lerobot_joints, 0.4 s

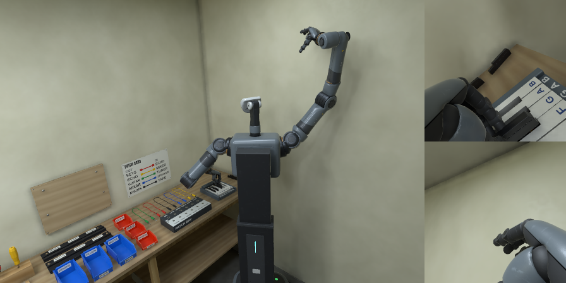R joints 155 76 -29 54 -104 102 -149, 187 -266 1941, 73 54 -42, 57 -14 81, 96, tips 17 -13 122, 29 106 123, 6 107 125, -18 107 121. L joints -31 44 4 124 64 -54 -33, 380 343 930, 3 -5 -100, -80 60 -5, 5, tips 17 -35 123, 24 -56 125, 6 -56 125, -14 -43 56. Torso joints 815. Base. Camera -1454 -131 1916, 92 24 -32, 23 -97 -8
{"right_j1.pos": 155.1, "right_j2.pos": 76.1, "right_j3.pos": -29.3, "right_j4.pos": 54.1, "right_j5.pos": -104.4, "right_j6.pos": 102.2, "right_j7.pos": -149.1, "right_grip.pos": 100, "right_thumb_x.pos": 16.8, "right_thumb_y.pos": -12.7, "right_thumb_z.pos": 121.9, "right_index_x.pos": 29.1, "right_index_y.pos": 106.0, "right_index_z.pos": 123.5, "right_middle_x.pos": 5.6, "right_middle_y.pos": 107.0, "right_middle_z.pos": 124.6, "right_ring_x.pos": -18.0, "right_ring_y.pos": 106.8, "right_ring_z.pos": 121.1, "left_j1.pos": -30.7, "left_j2.pos": 43.9, "left_j3.pos": 4.4, "left_j4.pos": 123.6, "left_j5.pos": 64.0, "left_j6.pos": -53.6, "left_j7.pos": -33.3, "left_grip.pos": 5, "left_thumb_x.pos": 16.7, "left_thumb_y.pos": -34.7, "left_thumb_z.pos": 123.3, "left_index_x.pos": 24.3, "left_index_y.pos": -56.4, "left_index_z.pos": 125.2, "left_middle_x.pos": 5.6, "left_middle_y.pos": -55.8, "left_middle_z.pos": 124.7, "left_ring_x.pos": -13.6, "left_ring_y.pos": -43.1, "left_ring_z.pos": 55.9, "t1.pos": 814.5, "forward.pos": 0.0, "left.pos": 0.0, "turn_left.pos": 0.0}

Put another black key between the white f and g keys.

{"right_j1.pos": 155.1, "right_j2.pos": 76.1, "right_j3.pos": -29.3, "right_j4.pos": 54.1, "right_j5.pos": -104.3, "right_j6.pos": 102.2, "right_j7.pos": -149.1, "right_grip.pos": 100, "right_thumb_x.pos": 16.8, "right_thumb_y.pos": -12.7, "right_thumb_z.pos": 121.9, "right_index_x.pos": 29.1, "right_index_y.pos": 105.9, "right_index_z.pos": 123.5, "right_middle_x.pos": 5.6, "right_middle_y.pos": 107.0, "right_middle_z.pos": 124.6, "right_ring_x.pos": -18.0, "right_ring_y.pos": 106.8, "right_ring_z.pos": 121.1, "left_j1.pos": -30.0, "left_j2.pos": 43.2, "left_j3.pos": 2.7, "left_j4.pos": 121.2, "left_j5.pos": 63.4, "left_j6.pos": -52.1, "left_j7.pos": -34.8, "left_grip.pos": 0, "left_thumb_x.pos": 18.8, "left_thumb_y.pos": -53.4, "left_thumb_z.pos": 117.0, "left_index_x.pos": 23.3, "left_index_y.pos": -45.3, "left_index_z.pos": 121.1, "left_middle_x.pos": 5.6, "left_middle_y.pos": -47.5, "left_middle_z.pos": 120.7, "left_ring_x.pos": -13.4, "left_ring_y.pos": -43.2, "left_ring_z.pos": 56.0, "t1.pos": 814.5, "forward.pos": 0.0, "left.pos": 0.0, "turn_left.pos": 0.0}
